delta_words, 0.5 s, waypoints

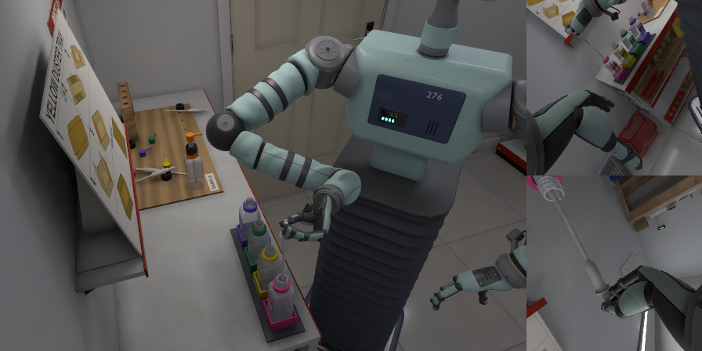R 54 549 490, -89 -29 -35, 33 11 -94, 2, tips 14 30 105, 19 45 106, 4 45 106. L 408 697 428, 0 100 0, 100 0 4, 81, tips 13 10 103, 18 -89 104, 3 -90 105. Base. Camera 879, 1 65 76, 100 -1 0

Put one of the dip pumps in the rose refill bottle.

R down 82 close 2t501513496i499493497m500494497 L right 0 B500500500
